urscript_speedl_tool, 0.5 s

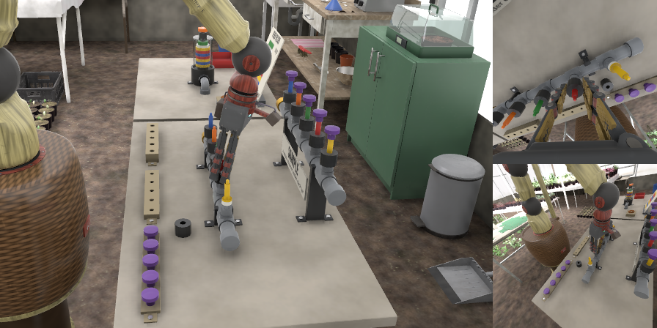R -30 577 1083, -19 98 6, -28 0 -96, 35. Camera 697, 2 46 89, 100 -4 0

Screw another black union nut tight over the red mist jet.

speedl(in_tool([0.003, -0.002, 0.016, 0.00, 0.00, 0.00]), a=5)
rq_move(206)
